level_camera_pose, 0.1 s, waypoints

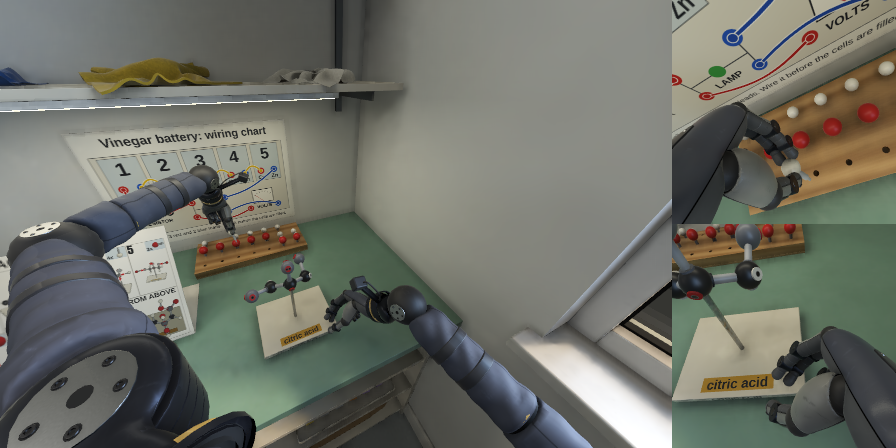R -11 526 335, -64 74 -22, -12 18 98, 22, tips 15 29 125, 23 65 126, 6 66 125, -10 40 66, -22 39 59. L -363 445 632, 18 97 -15, 53 -22 -82, 13, tips 16 -32 124, 24 -59 125, 7 -61 125, -10 -43 56, -22 -42 51. Base. Head 36 34. Camera 591, 0 56 83, 100 0 0
R497631334436574478488518598022t500500500i500500500m500500500r500500500l500500500 L409611408518597485553478418013t500500500i500500500m500500500r500500500l500500500 B500500500 E500500

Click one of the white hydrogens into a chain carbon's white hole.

R488637335430569481492518598022 L433608385542576451503445416000t501491498i499505498m500503499r501500500l501501501 B500500499 E496501
